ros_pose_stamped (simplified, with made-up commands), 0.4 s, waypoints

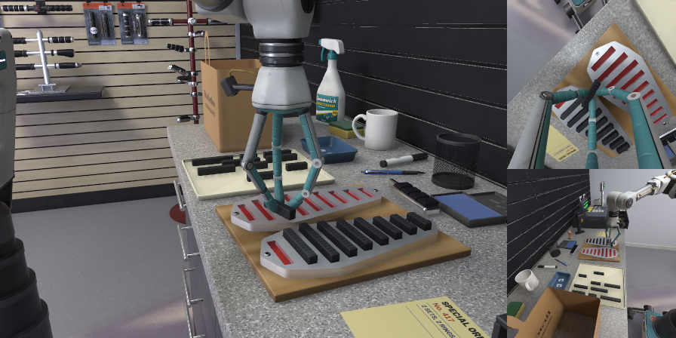R 553 -261 65, 0 0 -100, 90 43 0, 14, tips 0 -12 199, 12 8 200, -11 9 199. Base. Camera 432 -833 323, 13 94 -33, 99 -14 -1
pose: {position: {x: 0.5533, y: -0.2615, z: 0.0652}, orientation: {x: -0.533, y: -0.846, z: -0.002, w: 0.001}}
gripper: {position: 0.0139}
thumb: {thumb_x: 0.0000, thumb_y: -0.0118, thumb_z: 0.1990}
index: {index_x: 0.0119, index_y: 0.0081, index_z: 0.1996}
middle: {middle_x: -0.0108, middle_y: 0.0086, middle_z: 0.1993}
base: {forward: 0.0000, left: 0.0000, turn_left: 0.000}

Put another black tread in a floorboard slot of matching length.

pose: {position: {x: 0.5352, y: -0.3291, z: 0.0579}, orientation: {x: -0.634, y: -0.773, z: -0.002, w: 0.001}}
gripper: {position: 0.0004}
thumb: {thumb_x: 0.0000, thumb_y: 0.0043, thumb_z: 0.1929}
index: {index_x: 0.0044, index_y: -0.0030, index_z: 0.1958}
middle: {middle_x: -0.0037, middle_y: -0.0011, middle_z: 0.1959}
